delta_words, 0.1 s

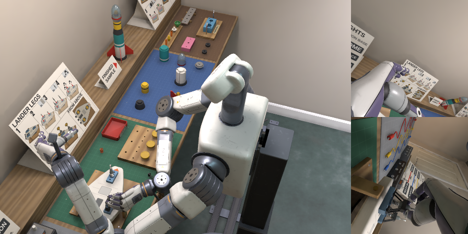R -241 1409 888, -92 28 29, -32 -8 -94, 1, tips 12 34 124, 16 56 126, 6 44 69, -10 40 61, -21 39 55. L -367 1005 882, 13 26 96, 96 -26 -6, 96, tips 15 12 123, 21 -106 124, 4 -106 125, -13 -107 122, -28 -104 102. Camera 2364, 1 72 69, 100 -1 0

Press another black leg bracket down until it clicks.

R left 1 down 14 away 2 tipright 1 close 1t505510497i502487495m500500498r500500498l501500499 L left 2 down 1 tipaway 0
